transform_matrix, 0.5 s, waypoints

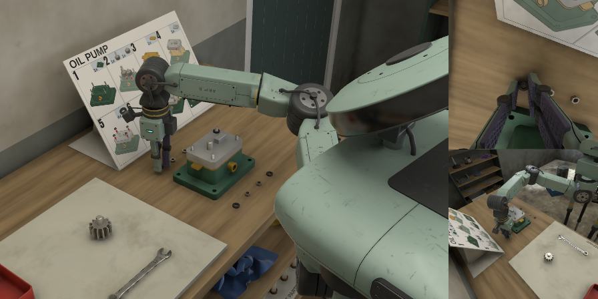R 782 -29 27, 0 0 -100, 52 -85 0, 15. Base. Camera -154 598 848, 61 -55 -57, -67 -75 1
matrix: 0.853 0.522 0.002 0.782 0.522 -0.853 -0.003 -0.029 0.000 0.004 -1.000 0.027; gripper: 0.015
base: 0.000 0.000 0.000

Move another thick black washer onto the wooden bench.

matrix: 0.855 0.519 -0.001 0.782 0.519 -0.855 -0.003 -0.029 -0.003 0.002 -1.000 0.018; gripper: 0.000
